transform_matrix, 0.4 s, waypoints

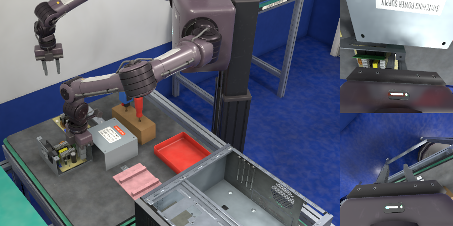R 630 -204 118, -1 -1 -100, -100 -7 1, 41. L 510 255 43, 0 0 -100, -50 87 0, 8. Base. Camera 389 1519 1183, -12 -78 -61, -99 14 2
right matrix: 0.070 -0.998 -0.008 0.630 -0.998 -0.070 -0.007 -0.204 0.006 0.009 -1.000 0.118; gripper: 0.041
left matrix: -0.866 -0.501 0.001 0.510 -0.501 0.866 -0.002 0.255 0.000 -0.002 -1.000 0.043; gripper: 0.008
base: 0.000 0.000 0.000

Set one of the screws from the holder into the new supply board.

right matrix: 0.070 -0.998 -0.009 0.630 -0.998 -0.070 -0.005 -0.204 0.004 0.009 -1.000 0.118
left matrix: -0.865 -0.501 0.001 0.510 -0.501 0.865 -0.002 0.254 0.000 -0.002 -1.000 0.036; gripper: 0.000
